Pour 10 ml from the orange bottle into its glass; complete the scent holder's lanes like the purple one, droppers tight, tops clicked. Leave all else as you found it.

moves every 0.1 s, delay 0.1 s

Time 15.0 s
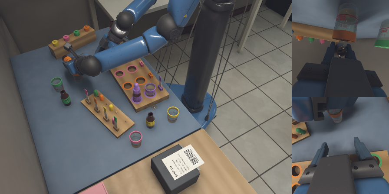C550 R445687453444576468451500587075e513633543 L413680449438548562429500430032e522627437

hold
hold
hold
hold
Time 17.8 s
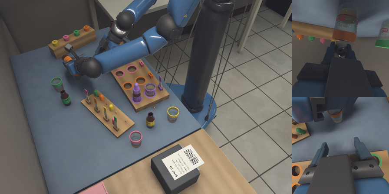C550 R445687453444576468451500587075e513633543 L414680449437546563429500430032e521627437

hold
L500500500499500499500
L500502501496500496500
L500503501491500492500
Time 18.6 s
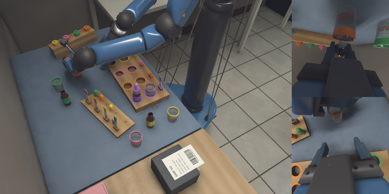C550 R445687453444576468451500587075e513633543 L414681449447565554428500430032e520626439

L502498498487500487500
L502497498486500487500
L502496498486500487500
L502495498487500487500
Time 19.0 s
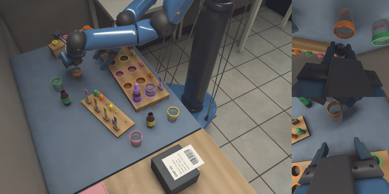C550 R445687453444576468451500587075e513633543 L414681448461584539429500430032e515624441

L502495498488500488500
L503496498490500490500
L502497499494500494500
hold
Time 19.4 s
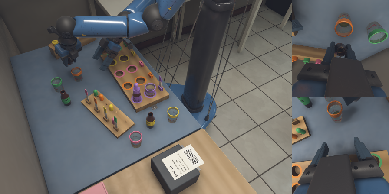C550 R445687453444576468451500587075e513633543 L415679447478595523429500430032e508621443

hold
hold
L500500500
hold
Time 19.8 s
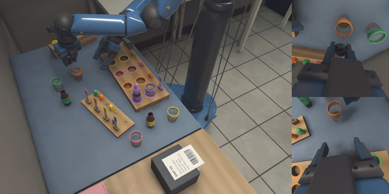C550 R445687453444576468451500587075e513633543 L415679447479596521429500430032e507620444

hold
hold
R503498507501500498500 L507494498499502499500
R507496515502500496500 L515488495497505497500
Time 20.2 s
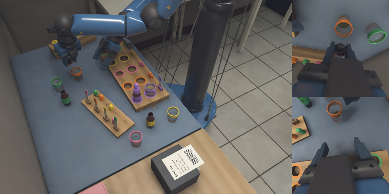C550 R445687453444576468451500587075e513633543 L415679447479596521429500430032e507620444

R512492526503500494500 L526485492494508494500
R516490535505500492500 L535486489491511492500
R518489541506500490500 L539491488489513492500
R519488544506500490500 L539498487489514492500
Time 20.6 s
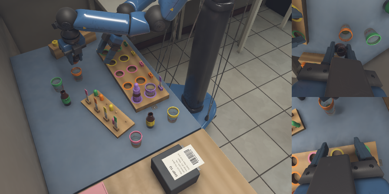C550 R450684464451583472450500587075e517634550 L426673443489598514421500439032e512623444

R520487545506500489500 L539503486488513492500
R520488545507500489500 L539507486488513493500
R520488545507500489500 L538508486488513494500
R520487545507501489500 L538508485487513494500
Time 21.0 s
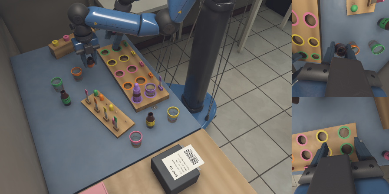C550 R458679483466592480450500587075e524633560 L443674438501600498410500456032e521627446

R520487545507501489500 L538508486487513495500
R520487546507500489500 L538508486487513496500
R521487546506500489500 L537507485487513497500
R521487545506500489500 L536507486487513497500
